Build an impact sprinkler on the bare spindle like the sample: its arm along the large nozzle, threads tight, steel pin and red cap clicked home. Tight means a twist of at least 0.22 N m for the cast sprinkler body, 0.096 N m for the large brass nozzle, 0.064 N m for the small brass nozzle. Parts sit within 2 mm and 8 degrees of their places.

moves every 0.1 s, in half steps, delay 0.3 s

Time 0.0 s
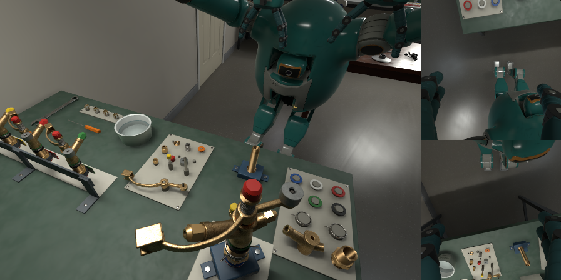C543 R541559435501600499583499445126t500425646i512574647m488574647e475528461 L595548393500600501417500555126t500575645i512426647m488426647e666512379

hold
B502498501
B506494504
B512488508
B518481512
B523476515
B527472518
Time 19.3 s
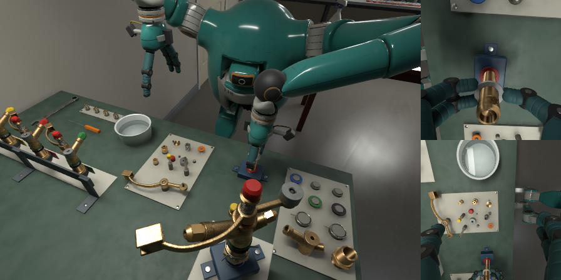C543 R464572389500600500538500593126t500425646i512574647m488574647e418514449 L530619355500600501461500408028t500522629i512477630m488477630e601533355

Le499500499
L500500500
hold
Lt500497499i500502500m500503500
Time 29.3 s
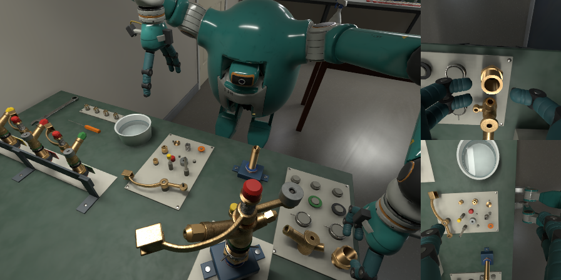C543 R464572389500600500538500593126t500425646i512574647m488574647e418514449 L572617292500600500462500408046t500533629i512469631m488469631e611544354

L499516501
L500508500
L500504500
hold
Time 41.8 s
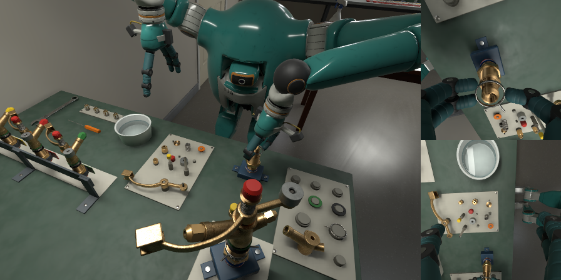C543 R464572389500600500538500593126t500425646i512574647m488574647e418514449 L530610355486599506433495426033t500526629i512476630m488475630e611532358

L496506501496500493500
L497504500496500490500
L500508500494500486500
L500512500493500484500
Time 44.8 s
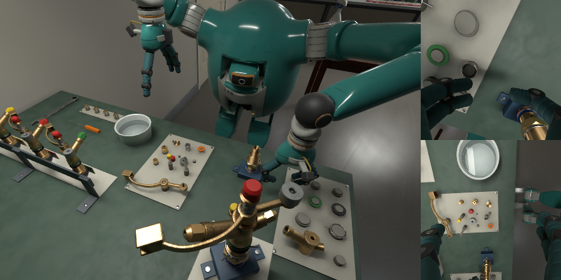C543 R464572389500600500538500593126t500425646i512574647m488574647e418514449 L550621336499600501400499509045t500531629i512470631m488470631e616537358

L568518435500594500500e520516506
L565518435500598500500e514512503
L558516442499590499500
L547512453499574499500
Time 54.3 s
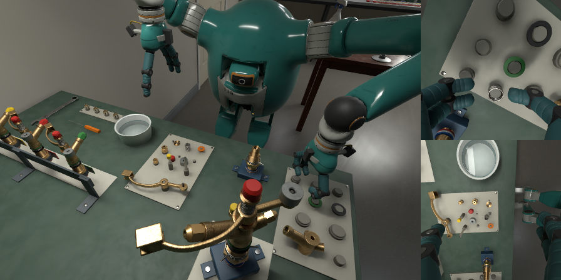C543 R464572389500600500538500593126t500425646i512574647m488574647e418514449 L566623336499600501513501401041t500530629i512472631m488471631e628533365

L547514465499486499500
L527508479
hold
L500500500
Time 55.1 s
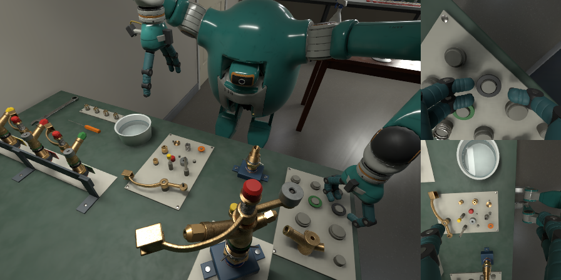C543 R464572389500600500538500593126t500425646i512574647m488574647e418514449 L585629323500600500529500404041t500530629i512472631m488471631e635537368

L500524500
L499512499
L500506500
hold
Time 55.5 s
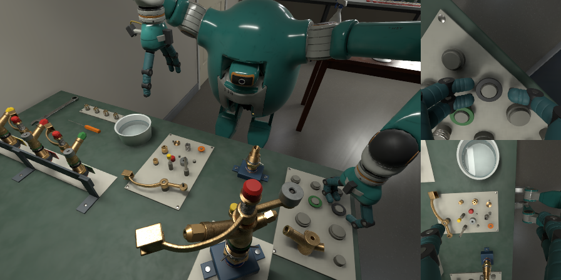C543 R464572389500600500538500593126t500425646i512574647m488574647e418514449 L585632323500600500529500404041t500530629i512472631m488471631e633538367

hold
L500500500501498499500t500495500i500504500m500504500
Lt500488500i500512500m500512500
Lt500498500i500501500m500502500
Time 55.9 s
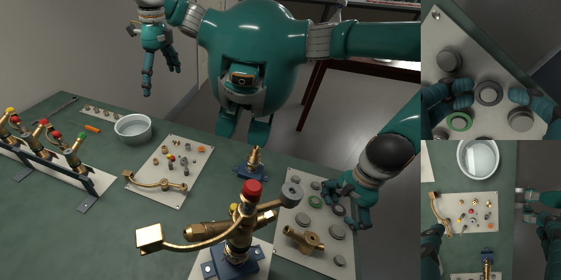C543 R464572389500600500538500593126t500425646i512574647m488574647e418514449 L585633323500600500529500404041t500530629i512472631m488471631e633538367

Lt500497499i500502499m500502499
Lt500498498i500501498m500501498
hold
Lt500496499i500504499m500504499
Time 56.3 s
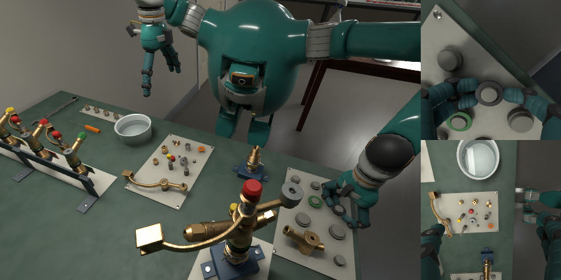C543 R464572389500600500538500593126t500425646i512574647m488574647e418514449 L585633323500600500530500405031t500524630i512477631m488476631e633538367

hold
L500496500t500496499m500504499
L500492500i500504499
L500482500m500504499
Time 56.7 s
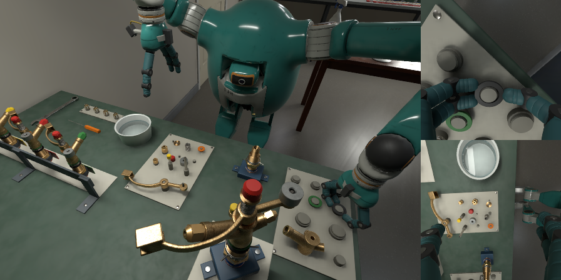C543 R464572389500600500538500593126t500425646i512574647m488574647e418514449 L585633323500600500530500405028t500523629i512478630m488477630e633538367

L497474503500502500500
L480466514500508500500t500495498
L459462527500514500500
L442460538500522500500
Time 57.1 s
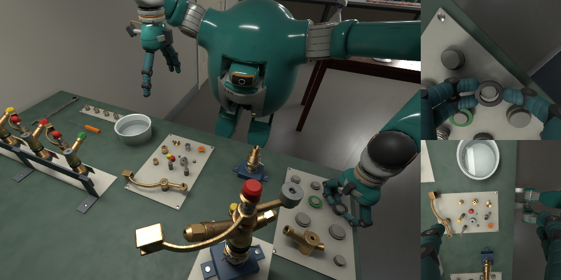C543 R464572389500600500538500593126t500425646i512574647m488574647e418514449 L585631323500600500530500405028t500523629i512478630m488478630e633537367

L432458545500528500500
L425456550500530500500
L421456551501528501500e465476487
L418458554501528501500e455470486
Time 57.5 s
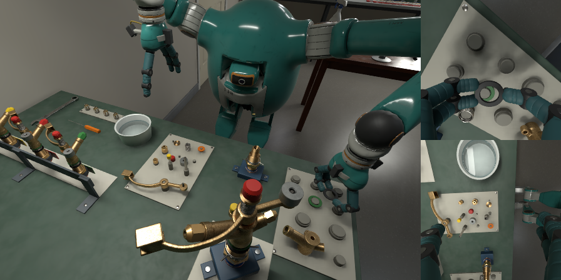C543 R464572389500600500538500593126t500425646i512574647m488574647e418514449 L575622329500600500518500402028t500522629i512478630m488478630e633535368

L417460555500530500500
L415464554500530500500
L418468551500530500500
L421474545503530500500
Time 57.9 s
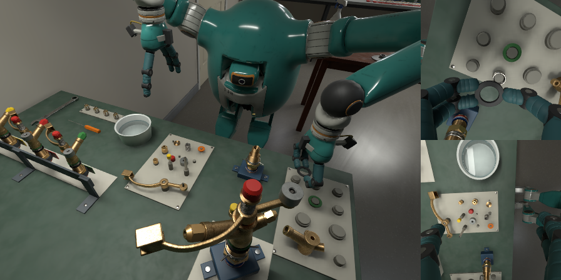C543 R464572389500600500538500593126t500425646i512574647m488574647e418514449 L558613341500600500496500400028t500522629i512478630m488478630e626529365

L424482540503530500500e431484485
L429494531500526500500e434486487
L441500520499520501500e446496489
L467502510e469500494
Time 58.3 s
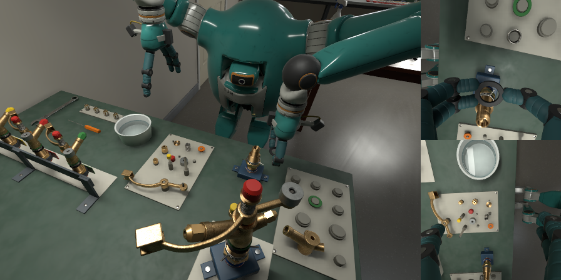C543 R464572389500600500538500593126t500425646i512574647m488574647e418514449 L539606352501600500470501404028t500522629i512478630m488478630e609524361

L490502504
L500500500501500501500
hold
hold
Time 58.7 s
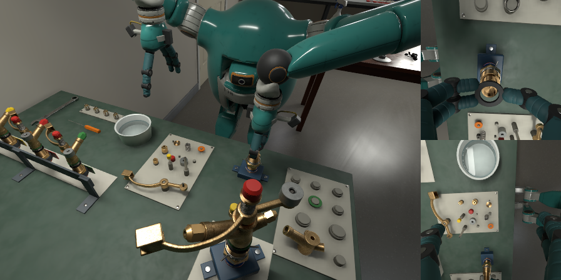C543 R464572389500600500538500593126t500425646i512574647m488574647e418514449 L530606355500600500462500408028t500522629i512478630m488478630e601523359

L499508499
L499514499
L500520500
L500524500
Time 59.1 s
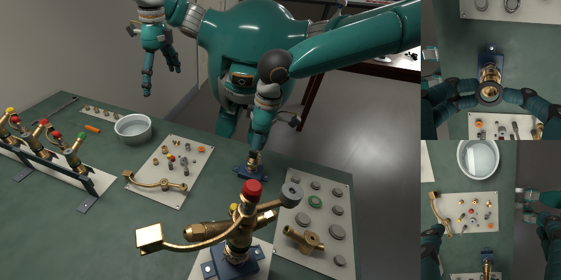C543 R464572389500600500538500593126t500425646i512574647m488574647e418514449 L530607355500600500462500408028t500522629i512478630m488478630e601523359

L500530500
L500530500
L500518500
hold
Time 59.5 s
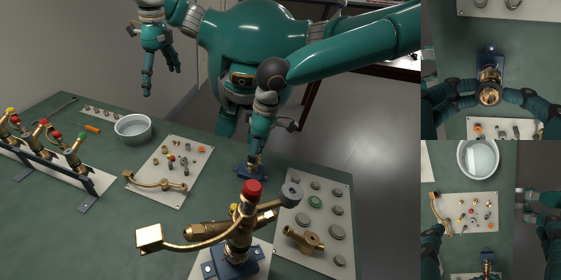C543 R464572389500600500538500593126t500425646i512574647m488574647e418514449 L530611355500600500462500408028t500522629i512478630m488478630e600525358

L500500500
hold
Lt500497499i500503499m500503499
Lt500499500i500501500m500501500
L500498500t500501500i500499500m500499500
Lt500502500i500498500m500498500
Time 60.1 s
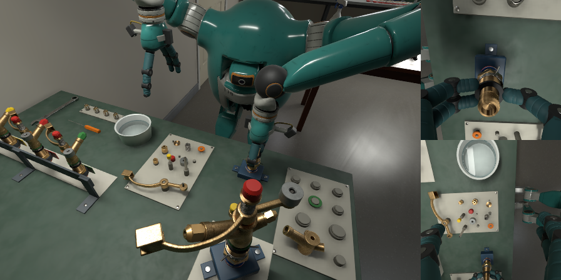C543 R464572389500600500538500593126t500425646i512574647m488574647e418514449 L530615355500600500462500408028t500522629i512478630m488478630e599527357

L500498500t500503500i500496500m500496500
L500492500t500503500
L504488499i500498500m500498500
L525496491t500502500i500499500
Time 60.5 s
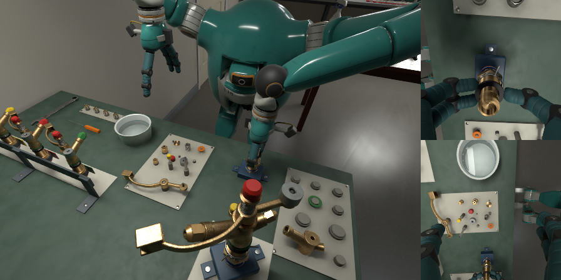C543 R464572389500600500538500593126t500425646i512574647m488574647e418514449 L530614355500600500462500408031t500524629i512476630m488476631e600527357

L549508482
L568526463e555514507
L575540445e559518508
L576548435
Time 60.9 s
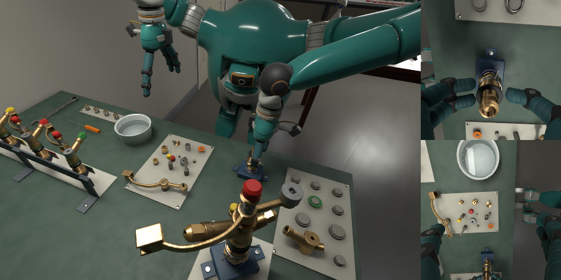C543 R464572389500600500538500593126t500425646i512574647m488574647e418514449 L534613354500600500462500408036t500527629i512474630m488474631e602526358

L573550435
L559538443499500499500
L545530458
L523516477
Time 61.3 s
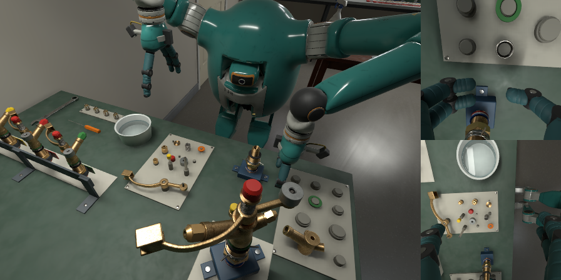C543 R464572389500600500538500593126t500425646i512574647m488574647e418514449 L550622342500600501462501408037t500528629i512474630m488474631e614531359

L506504492
hold
hold
L500516500
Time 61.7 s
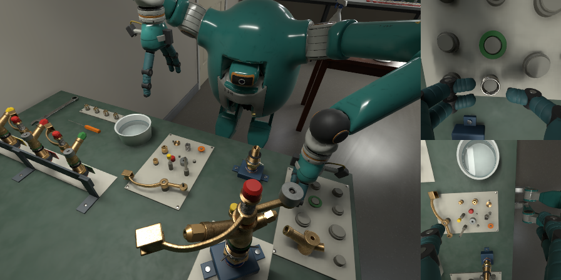C543 R464572389500600500538500593126t500425646i512574647m488574647e418514449 L558627334500600500462500408037t500528629i512474630m488474631e620535360

L500530500
L500526500
L500512500
hold
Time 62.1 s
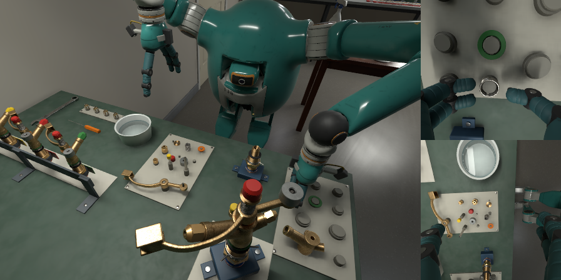C543 R464572389500600500538500593126t500425646i512574647m488574647e418514449 L558629334500600500462500408037t500528629i512474630m488474631e619536360

hold
L499500501
hold
Lt500495500i500504500m500504500
L500502500t500489500i500511500m500511500
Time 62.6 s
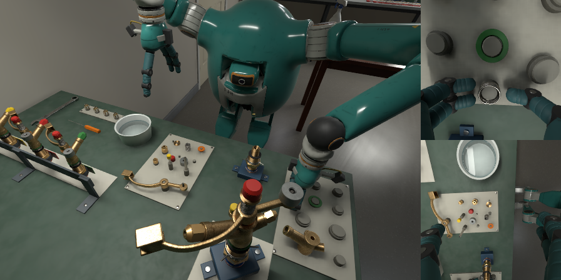C543 R464572389500600500538500593126t500425646i512574647m488574647e418514449 L558632334500600500462500408037t500528629i512474630m488474631e619537359

Lt500498500i500501500m500502500
Lt500499500i500502500m500502500
Lt500504500i500501500m500501500
Lt500499499i500504499m500504499
Lt500496498i500506498m500506498
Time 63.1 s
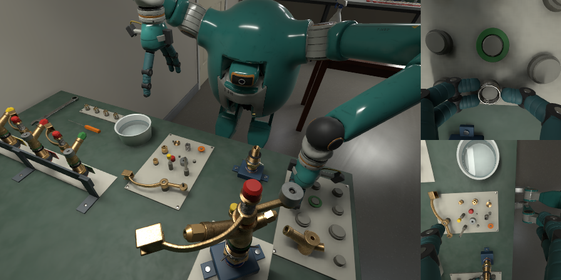C543 R464572389500600500538500593126t500425646i512574647m488574647e418514449 L558632334500600500462500408024t500521629i512480631m488480631e618538359

Lt500495500i500505500m500505500
Lt500500501i500500501m500500501
L500498500t500498499i500501499m500502499
L500494500t500495497i500503498m500504497
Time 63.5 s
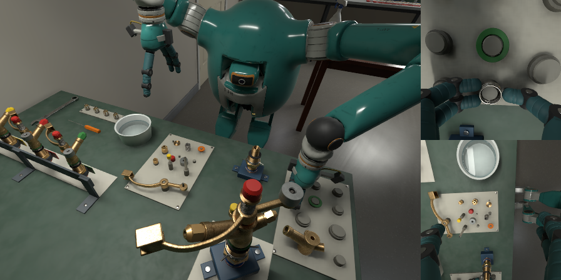C543 R464572389500600500538500593126t500425646i512574647m488574647e418514449 L558632334500600500462500408024t500522629i512481630m488481630e618538359

L500486500t500493496i500505497m500505497
L499476501t500493497i500506498m500506498
L486462514e499476507
L470450527
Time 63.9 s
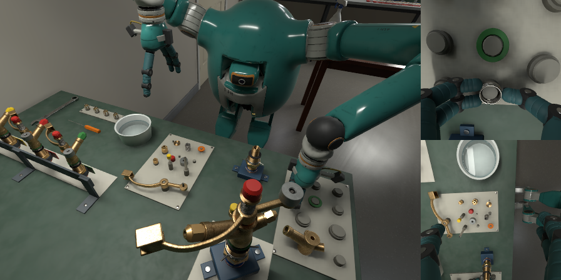C543 R464572389500600500538500593126t500425646i512574647m488574647e418514449 L558632334500600500462500408022t500521629i512482630m488482630e619537359

L459438538
L452434545
L448436550
L443440548
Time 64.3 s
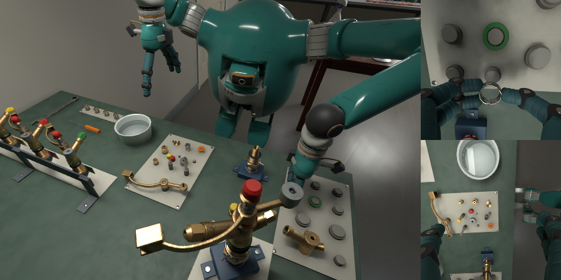C543 R464572389500600500538500593126t500425646i512574647m488574647e418514449 L555624337500600500462500408021t500520628i512483630m488483630e618533360

L443448545
L442462541e453472499
L443482534e449476497
L451498524
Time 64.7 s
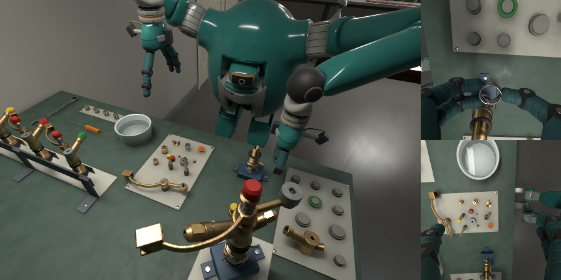C543 R464572389500600500538500593126t500425646i512574647m488574647e418514449 L542608348500600500462500408021t500520629i512483630m488483630e611525360

L472504511
hold
L500502500
L500500500
